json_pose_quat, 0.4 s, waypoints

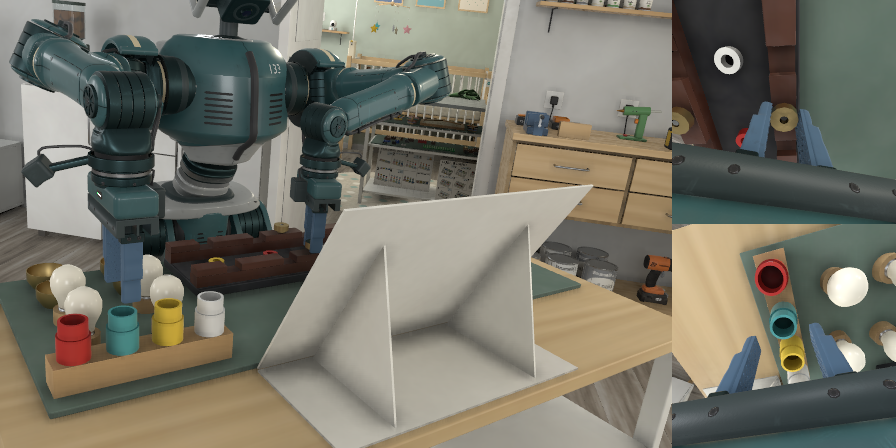R 596 -404 132, 0 0 -100, -100 2 0, 54. L 421 -15 73, 0 0 -100, 96 -29 0, 27. Base. Camera 1290 -630 444, -76 58 -30, 58 81 10
{"right": {"position": [0.596, -0.404, 0.132], "rotation": [0.001, -0.701, 0.713, 0.000], "gripper": 0.054}, "left": {"position": [0.421, -0.015, 0.073], "rotation": [0.002, 0.802, 0.597, 0.002], "gripper": 0.027}, "base": [0.000, 0.000, 0.000]}

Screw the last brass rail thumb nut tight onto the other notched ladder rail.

{"left": {"position": [0.422, -0.015, 0.073], "rotation": [0.002, 0.986, 0.166, 0.001], "gripper": 0.015}}
